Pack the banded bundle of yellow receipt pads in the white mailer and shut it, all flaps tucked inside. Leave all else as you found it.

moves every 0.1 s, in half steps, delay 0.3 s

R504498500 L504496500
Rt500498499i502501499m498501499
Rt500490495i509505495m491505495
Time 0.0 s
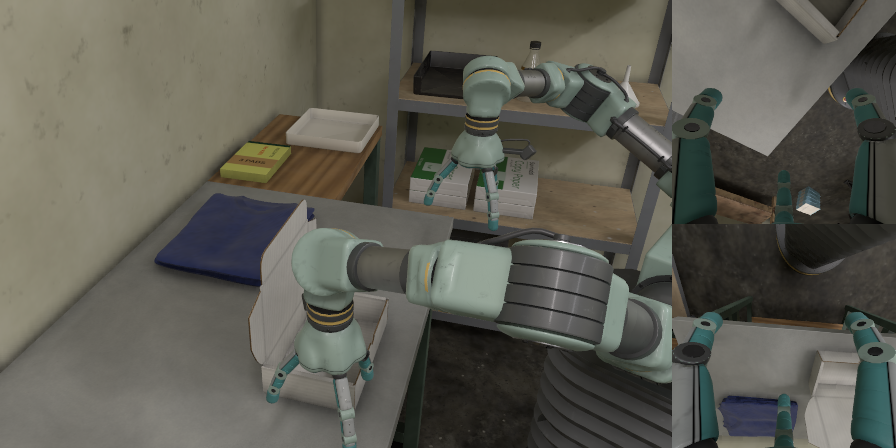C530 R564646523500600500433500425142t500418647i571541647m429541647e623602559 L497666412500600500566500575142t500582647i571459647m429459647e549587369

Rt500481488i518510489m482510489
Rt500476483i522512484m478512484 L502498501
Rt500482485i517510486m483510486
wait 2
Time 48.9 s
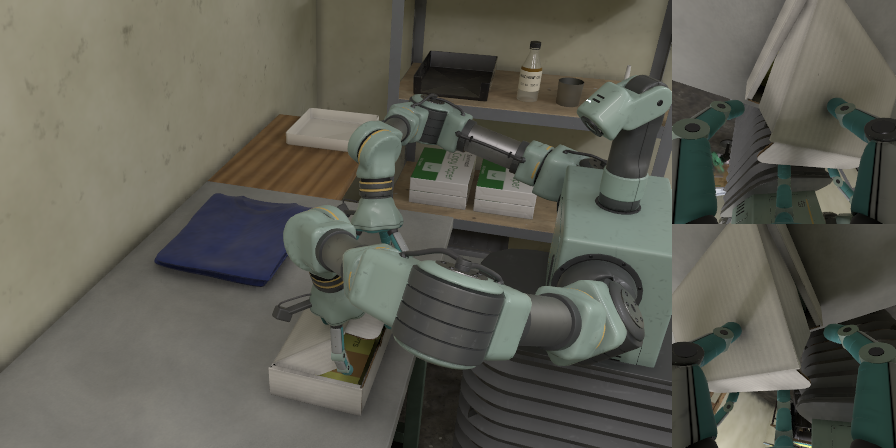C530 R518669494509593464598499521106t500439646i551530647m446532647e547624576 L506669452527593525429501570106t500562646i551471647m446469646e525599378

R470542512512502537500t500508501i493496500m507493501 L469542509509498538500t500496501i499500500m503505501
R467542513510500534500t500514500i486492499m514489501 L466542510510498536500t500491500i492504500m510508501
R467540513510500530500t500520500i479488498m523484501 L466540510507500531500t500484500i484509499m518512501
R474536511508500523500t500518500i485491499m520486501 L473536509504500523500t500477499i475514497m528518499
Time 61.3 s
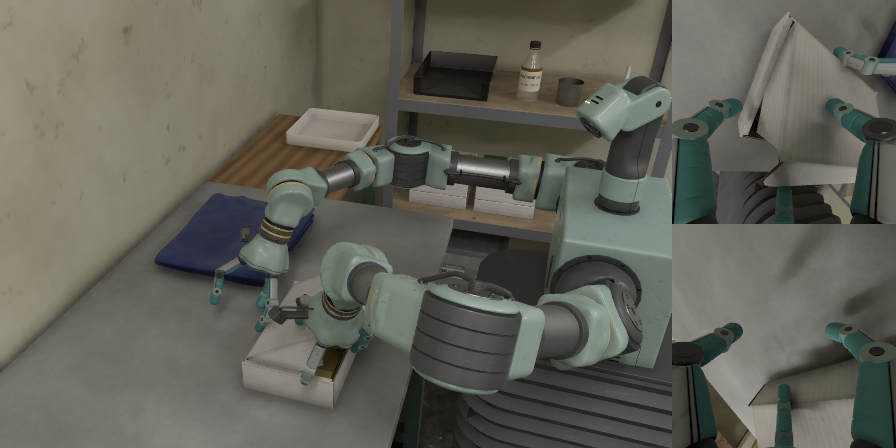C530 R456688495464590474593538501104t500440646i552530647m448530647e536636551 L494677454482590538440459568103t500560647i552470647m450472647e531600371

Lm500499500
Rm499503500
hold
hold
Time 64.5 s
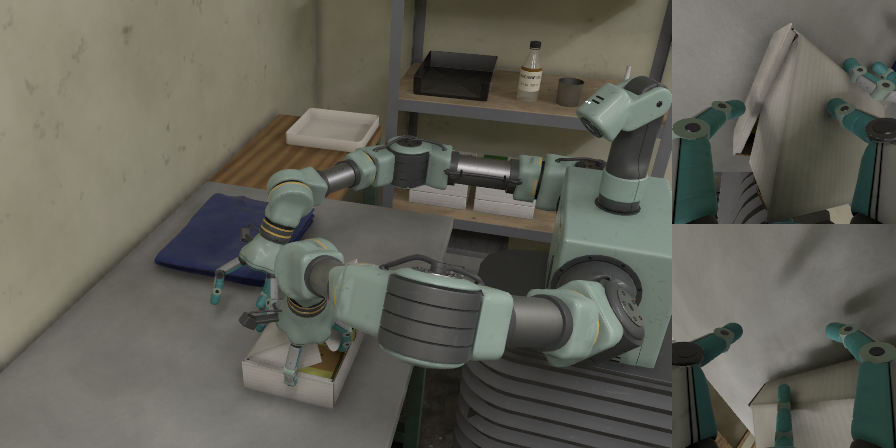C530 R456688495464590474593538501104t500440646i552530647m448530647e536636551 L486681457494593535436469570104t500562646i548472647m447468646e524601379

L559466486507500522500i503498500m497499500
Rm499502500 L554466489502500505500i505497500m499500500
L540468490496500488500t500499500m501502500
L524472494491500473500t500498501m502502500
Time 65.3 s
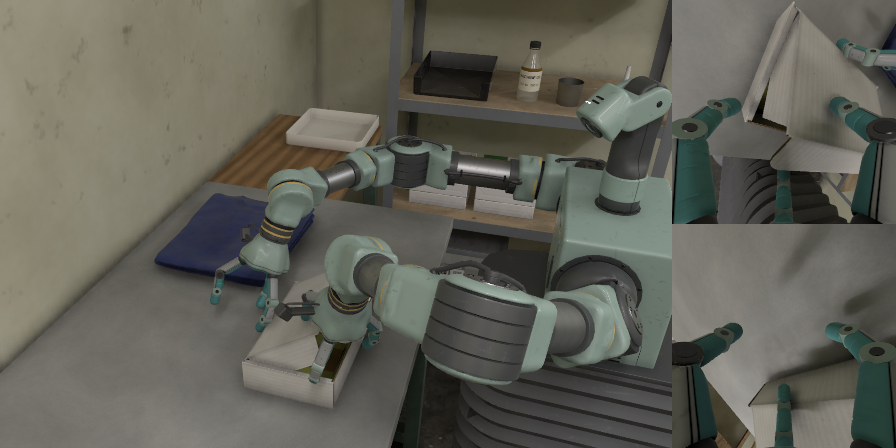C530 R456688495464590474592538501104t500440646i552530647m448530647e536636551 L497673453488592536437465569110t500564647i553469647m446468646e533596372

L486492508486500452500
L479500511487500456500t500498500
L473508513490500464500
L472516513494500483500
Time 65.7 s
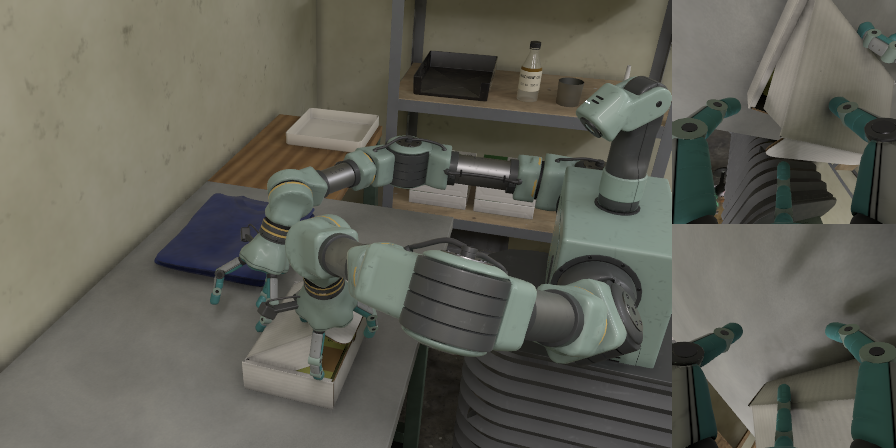C530 R456688495464590474593538501104t500440646i552530647m448530647e536636551 L496671453512595529431487571110t500564647i554469647m446468646e527595380

L477522510499500502500
L481526505505500519500
L483528504508500529500
Rm500502500 L481526505508500529500
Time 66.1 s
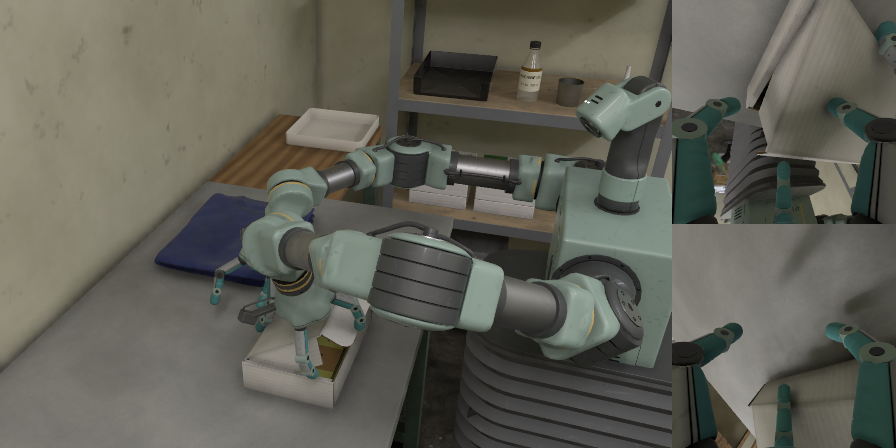C530 R456688495464590474593538501104t500440646i552530647m448530647e536636551 L492673455525593525430499572109t500562646i554469647m446468646e521596388

L479524509506500524500m502502501
L479522509504500517500m503503501
L479520509502498511500m504504501e486518503
Rm499502499 L485514505t500501500m505505501
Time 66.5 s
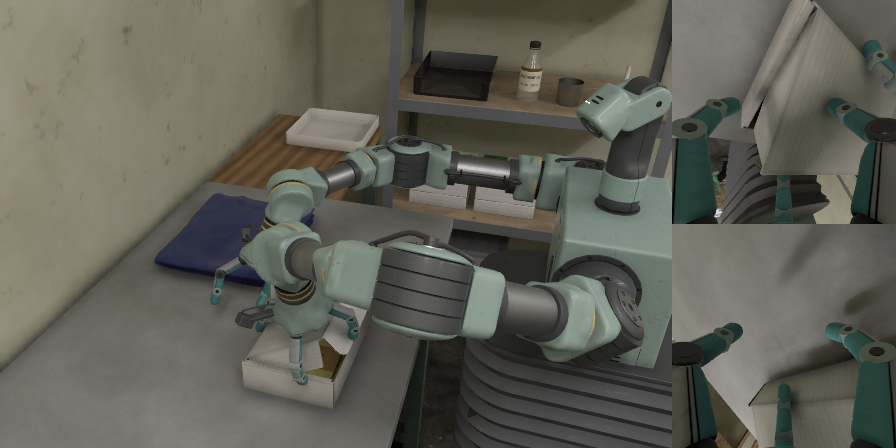C530 R456688495463590474592538501103t500440646i552530647m448530647e536636551 L489677456512595529431487572111t500562647i554469647m443466646e522598385

L492508505500498504500
L497502503m506506501
Lm507507501
hold
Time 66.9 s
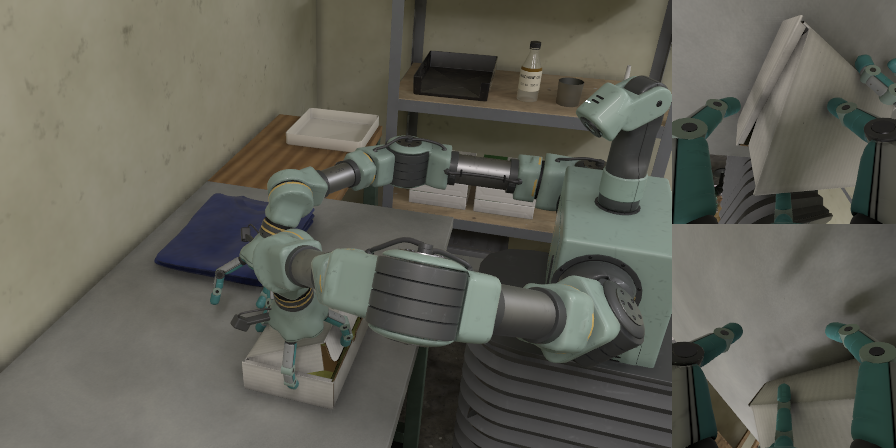C530 R456688495464590474592538501103t500440646i552530647m448530646e536636551 L486680457508595531432483571112t500562647i554469647m443466646e520600385

Lm507508502
L501498503499500502500m508508502
hold
Rm498502500
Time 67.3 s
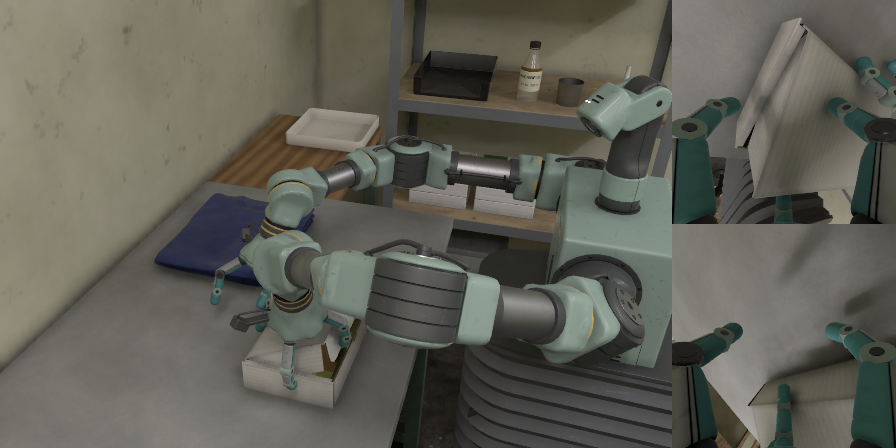C530 R456688495463590474592538501103t500440646i552530647m448530646e536636551 L486681457508595531432483571111t500563647i554469647m444467646e520600385

hold
Lm507506501
L500498500
L500500500500498504500
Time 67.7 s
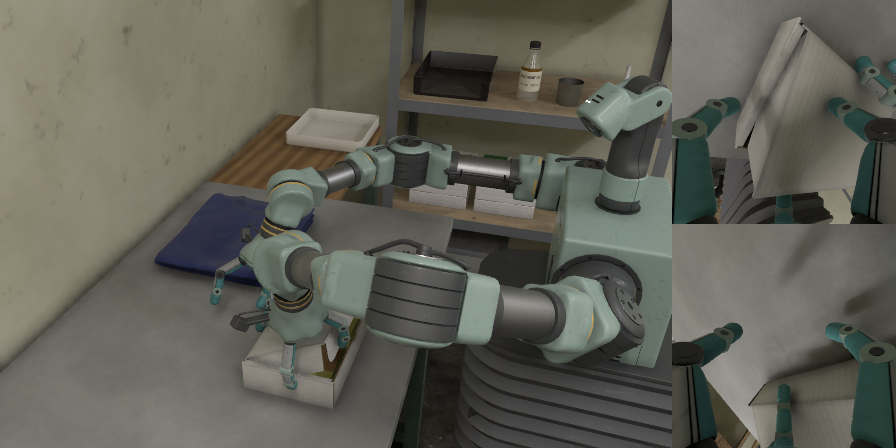C530 R456688495463590474592538501104t500440646i552530647m448530646e536636551 L486681457508595531432482571109t500563647i554469647m446469647e520600385

L502504501502498507500m507506500
L502510501502498511500
L504512500504500512500
L504514500503500514500
Rm499503500 L506512500
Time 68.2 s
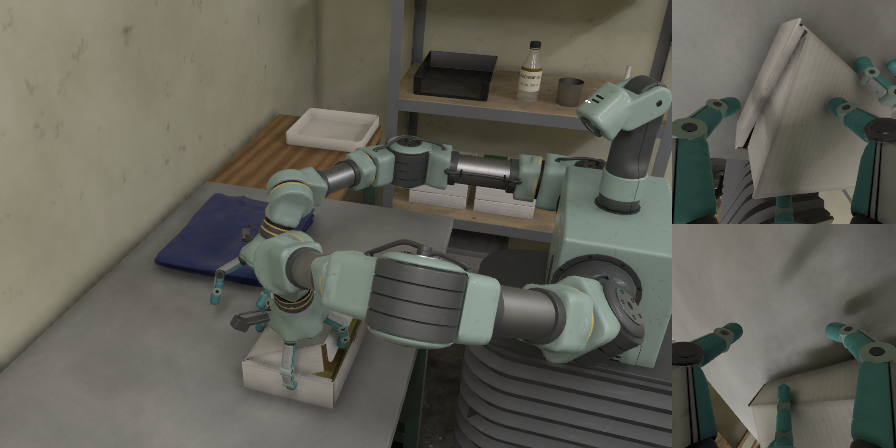C530 R456688495463590474592538501104t500440646i552530647m448530646e536636551 L486681457506595531432481571109t500563647i554469647m446469647e521600384

L506510500500498504500
L509508499499500497500m506504501
L512508496495500490500t500499500
L519508496494500483500
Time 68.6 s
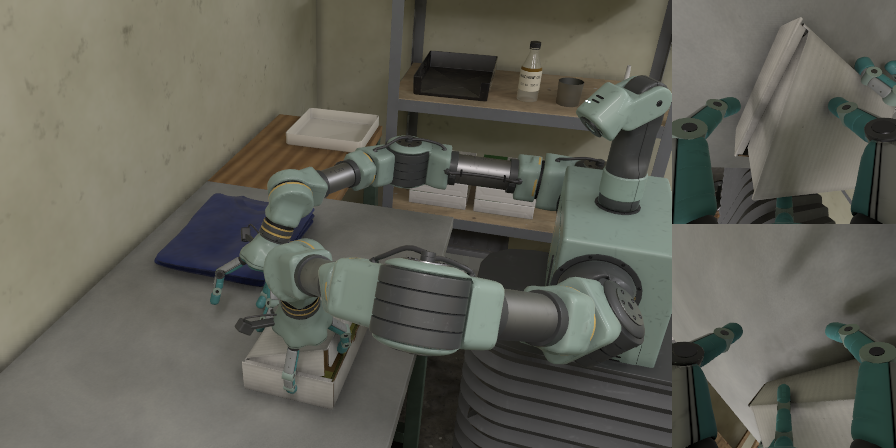C530 R456688495463590474592538501104t500440646i552530647m448530647e536636551 L486683457501594533434476571109t500563647i554469647m446470646e521600383

Rm499502500 L523510496494500483500m505503501
R504496501 L526514495493500484500t500495501
R501492503 L527520496t500492502
R500482506 L527524496t500490502
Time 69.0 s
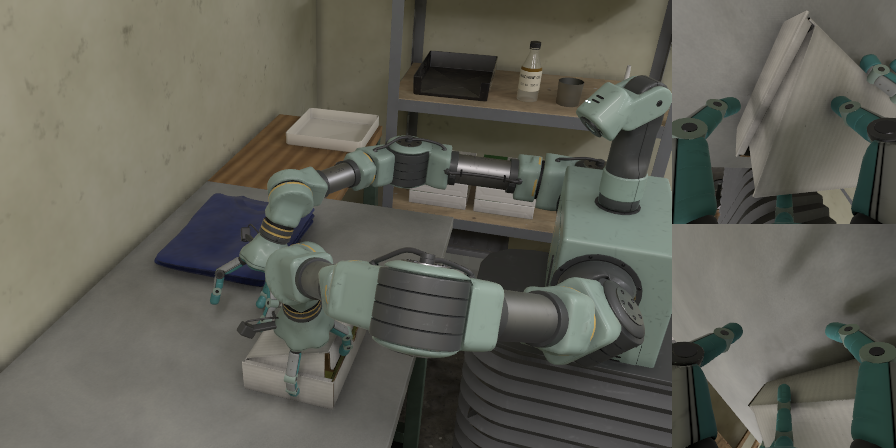C530 R456688495463590474592538501104t500440646i552530647m448530647e536636551 L487684456504595532432479571111t500567645i554469647m447470647e521601383

R499462515 L525524497t500487502m502503500
R501440524m500499500 L520520497t500485502m501502500
R510420534 Lt500483503m500501500
R523410539498500499500t500494501i505503500m496501500 L514510497t500483502m499500500
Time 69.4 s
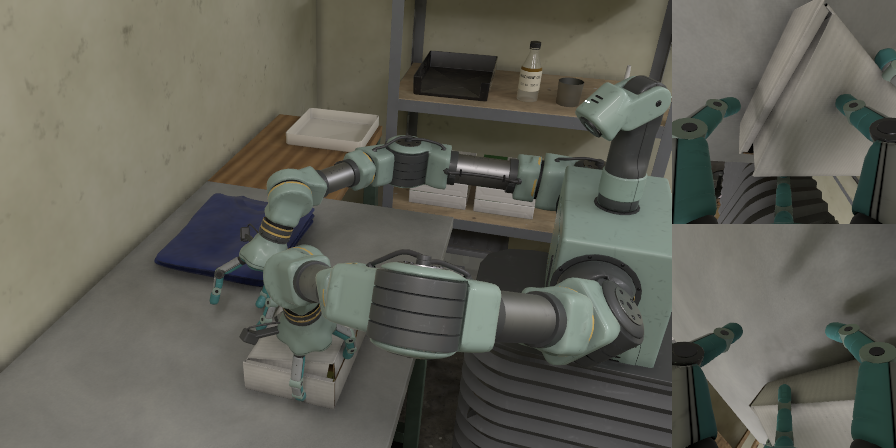C530 R456687496464590474592538501105t500440646i552530647m447532647e536635551 L490686456507595531431482570112t500571645i554469647m450470647e521601382

R546412541497502497500t500486501i512507500m489506500 L516504498495502496500t500482502m498499500
R573422539496502494500t500482501i519511500m482510500 L519494496t500480502
R600436534495504492500 L521474491496500494500t500479501m497498499
R623450530494506489500t500491499i508505499 L522454481497496492500t500486502i504497500m493495500
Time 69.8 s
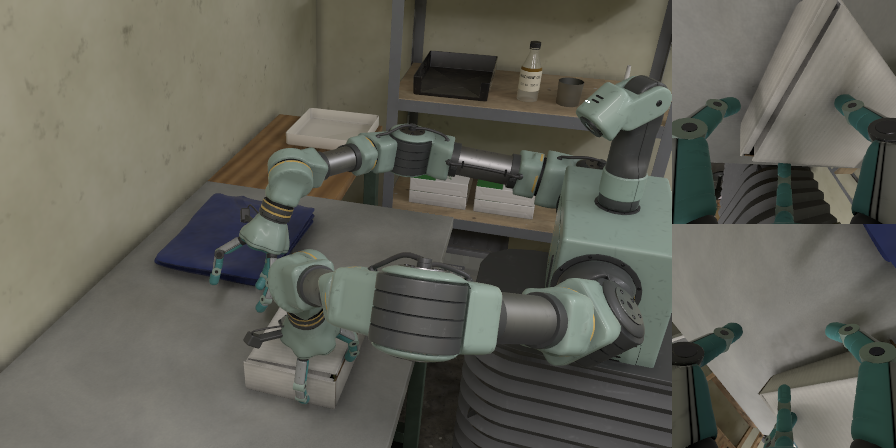C530 R457676500463589474592538501109t500437647i554531647m446532647e538627556 L490687455507594532432481570111t500569646i554469647m449471647e521602382

R635458528492508488500t500494499 L522430466500488494500t500503503i512493500m487491500
R642464527491508486500t500497499 L519410450505480493500t500521502i516490500m483489500
R642464527491508486500 L519398434508472495500t500523499
R644466526491506486500 L517392423509468493500t500517497e577502418
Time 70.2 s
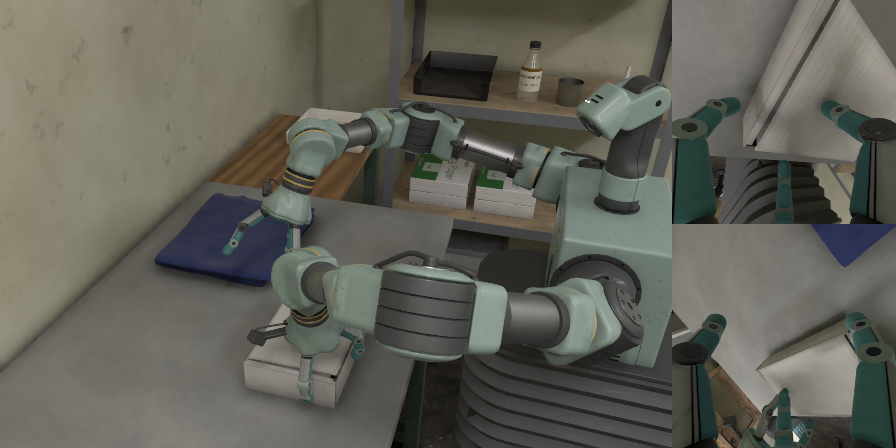C530 R472666505466590472594534498142t500420647i571541647m429541647e545621571 L493683454508595531431483570104t500552648i556468647m444468647e524599379

R643466525491506486500 L516392418511466494500t500512497i502499500
R642466527491506486500 L515400422509468493500
R638468525491506486500 L514418437508474495500
R627470526491506486500 L509438454506480496500
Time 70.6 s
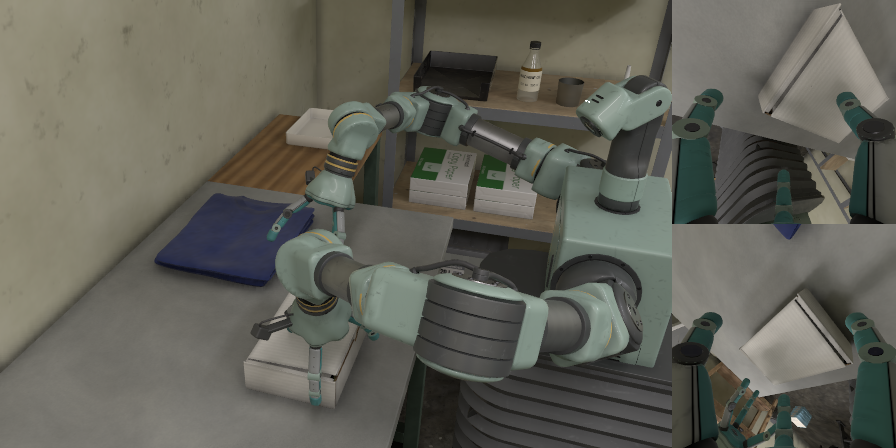C530 R494661509471591469596528492142t500418646i571541647m429541647e554618584 L495668444506593537421482558142t500577648i571459647m429459647e537599366

R604476521492504488500
R576482514495504492500 L504482489501494498500
R546490509
hold
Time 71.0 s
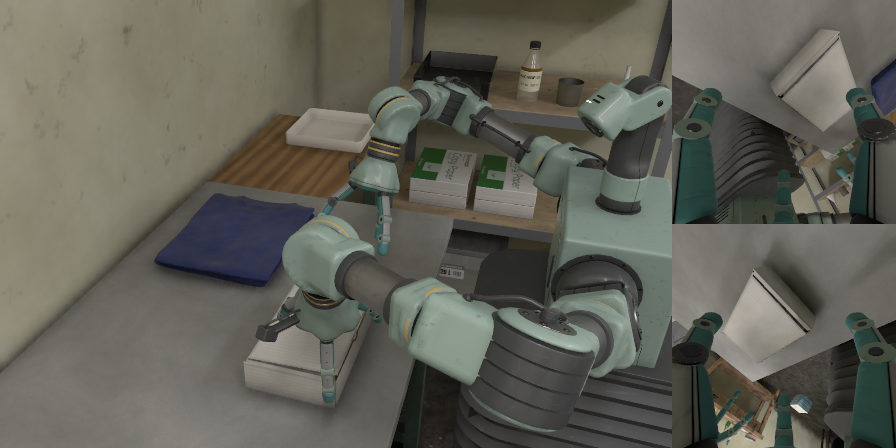C530 R515656513476591466597521488142t500418646i571541647m429541647e563617594 L496655434503591542413482545142t500583647i571459647m429459647e545601359

R510496502 L502496501
hold
hold
R503500499
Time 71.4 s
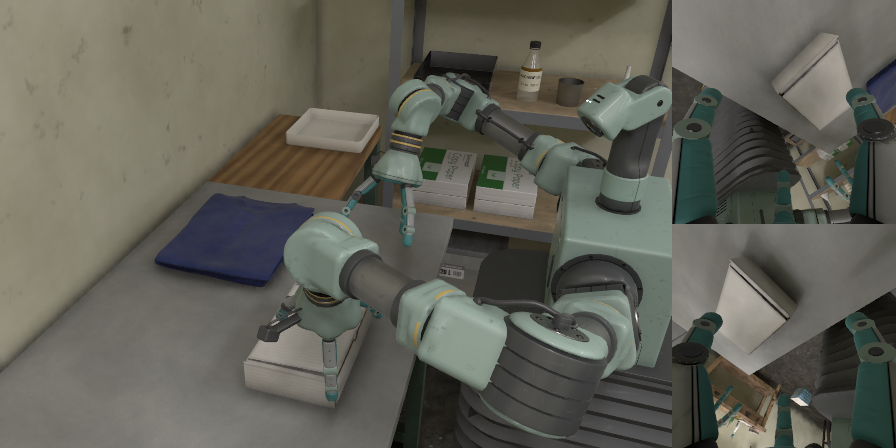C530 R522654514478591464597518486142t500418646i571541647m429541647e566617596 L496654433503591542412483544142t500583647i571459647m429459647e545601358

R504508491501500498500
R503522475504500495500
R505542453507500492500
R507562432511500489500
R508578413513500488500
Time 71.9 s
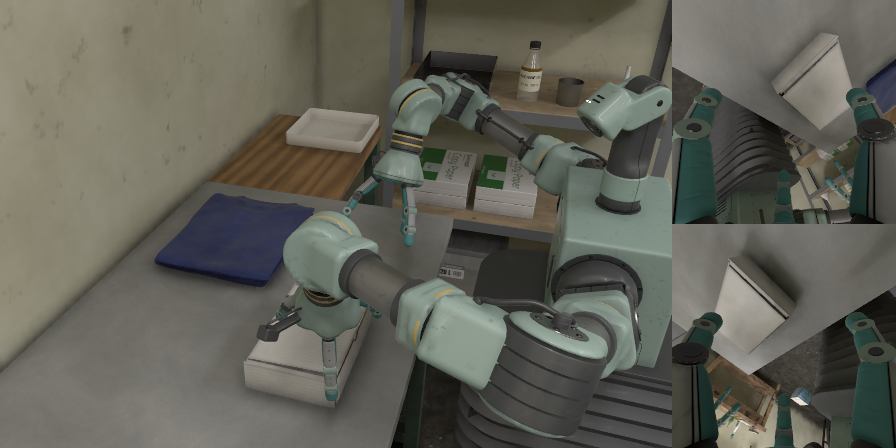C530 R522655513479591464597517486142t500418646i571541647m429541647e565617595 L496654433503591542412483544142t500583647i571459647m429459647e545600358

R509588405516500487500
R510592403516500487500
R509590409516500487500
R509582426513500490500
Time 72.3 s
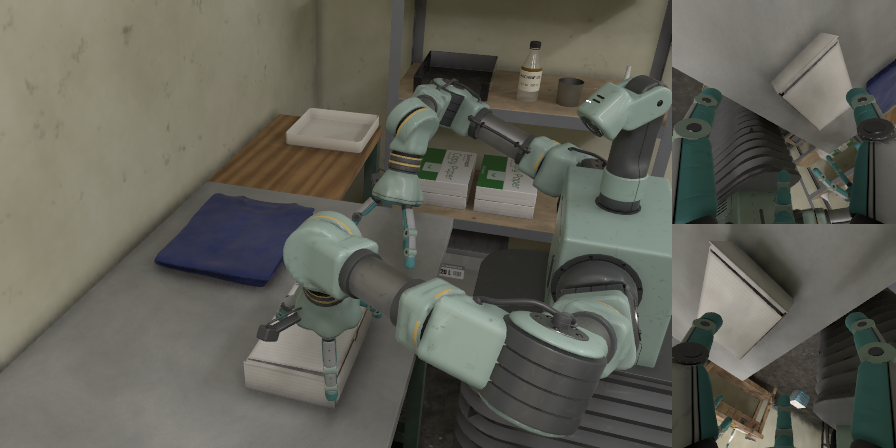C530 R523665503484594470598512487142t500418646i571541647m429541647e554619584 L496654433503591542412483544142t500583647i571459647m429459647e545600359

R506570445509500493500
R506556468
R506546485
R503534497
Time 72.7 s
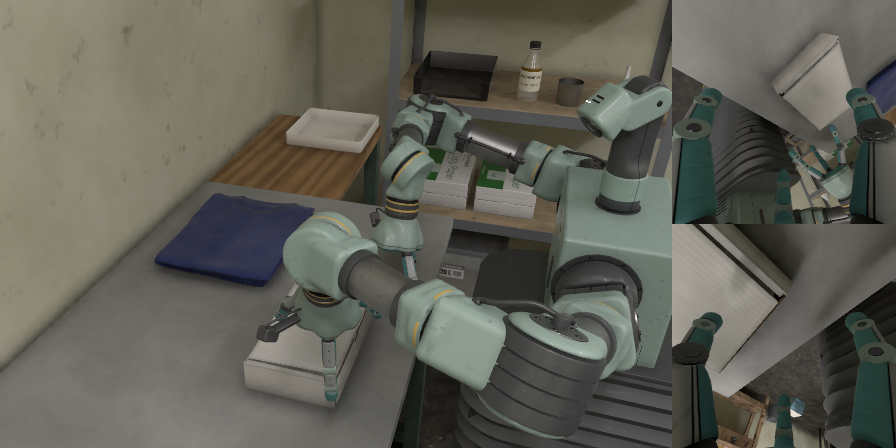C530 R524679489491597478599506488142t500418646i571541647m429541647e544624570 L496654433503591542412483544142t500583647i571459647m429459647e545600359

R504526500
R502516501
R502510501t500502501
R499500502
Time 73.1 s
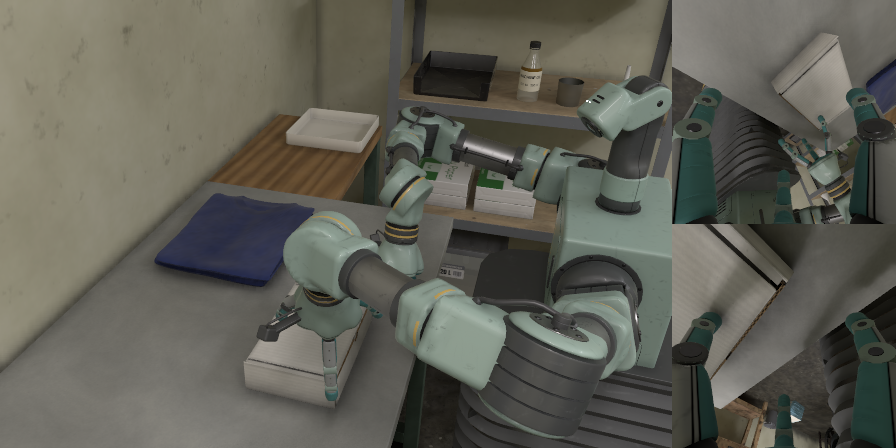C530 R524686486492597479599506487142t500417646i571541647m429541647e542627567 L497654433503591542412483544142t500583647i571459647m429459647e545600359

R499490502t500503502
R500472504
R503452510t500503502
R508428524
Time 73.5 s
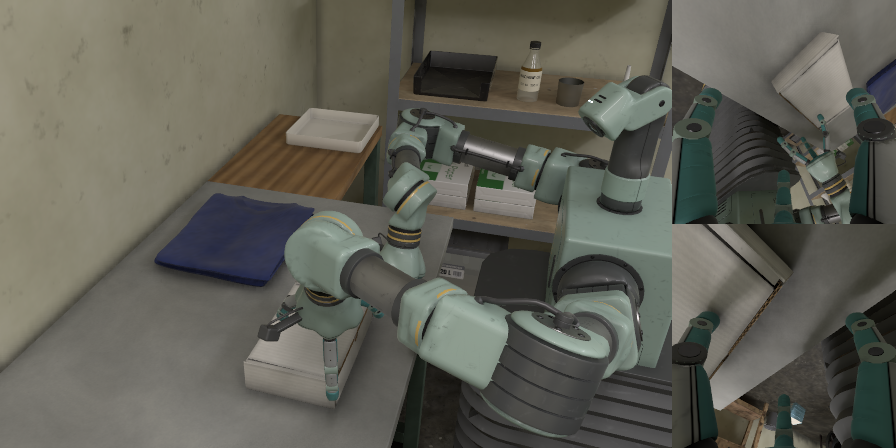C530 R524687486490597479599508487142t500416646i571541647m429541647e542627567 L497654433503591542412483544142t500583647i571459647m429459647e545600359

R512412541t500500499
R516398560t500499499
R517394573
R515392577
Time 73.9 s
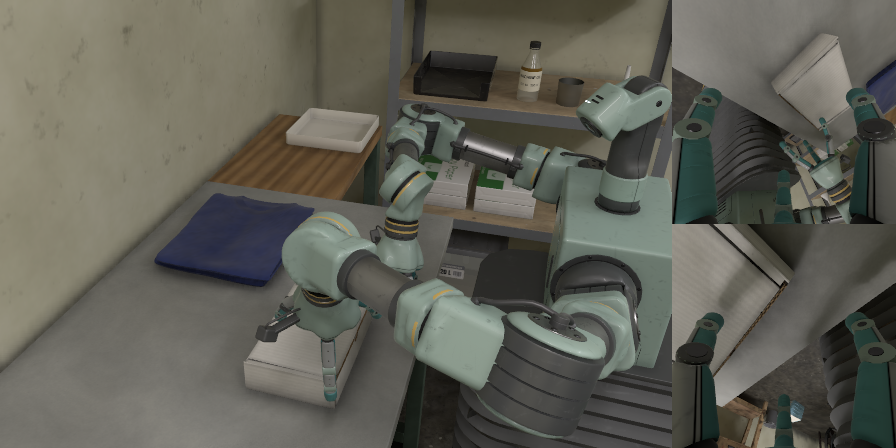C530 R524680488492597479599506488142t500420648i571541647m429541647e544622570 L496654433503591542412483544142t500583647i571459647m429459647e545600359

R516398575t500499500
R515416561
R512436547
R508462529
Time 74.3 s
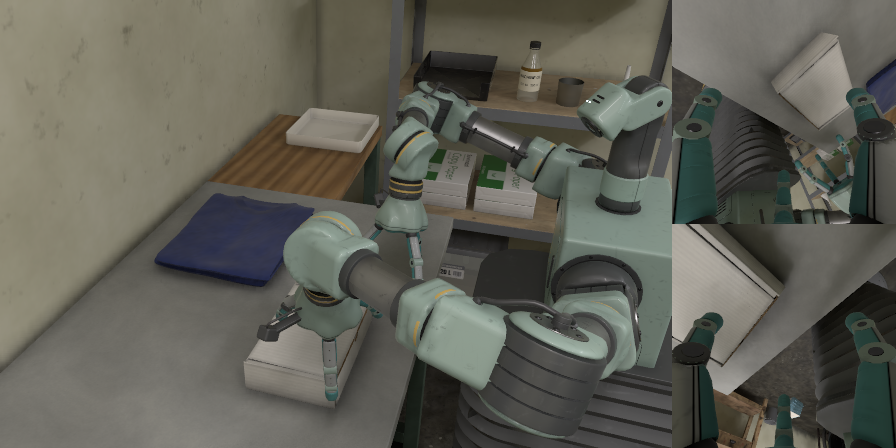C530 R526664499492597479599506488142t500419647i571541647m429541647e553612579 L496654433503591542412483544142t500583647i571459647m429459647e545600359

hold
hold
hold
hold
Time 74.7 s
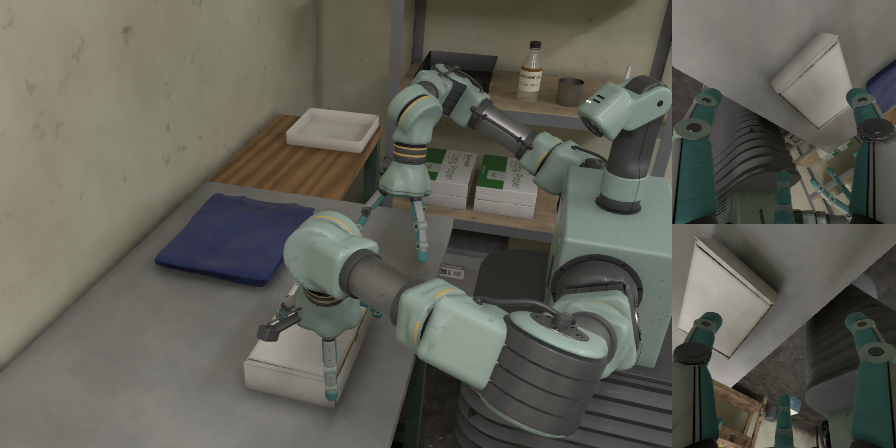C530 R528654506492597479599505488142t500418647i571541647m429541647e558608583 L496654433503591542412483544142t500583647i571459647m429459647e545600359

hold
hold
hold
hold
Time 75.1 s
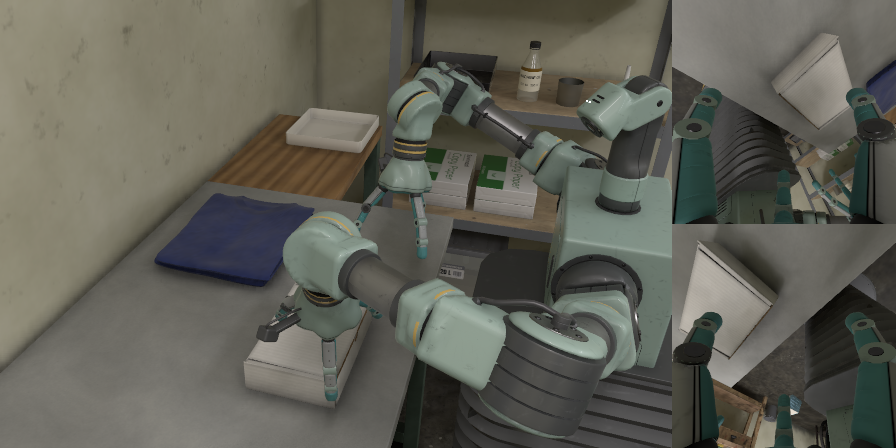C530 R528654506492597479599505488142t500418647i571541647m429541647e558608583 L496654433503591542412483544142t500583647i571459647m429459647e545600359

hold
hold
hold
hold
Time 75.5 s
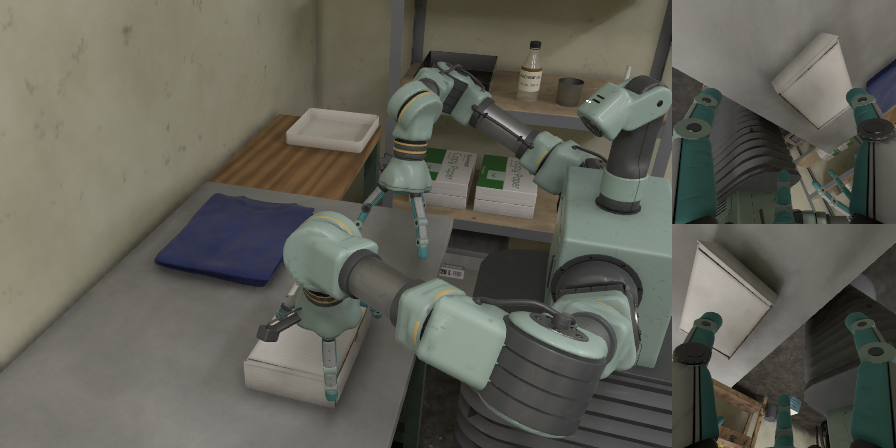C530 R528654506492597479599505488142t500418647i571541647m429541647e558608583 L496654433503591542412483544142t500583647i571459647m429459647e545600359

done
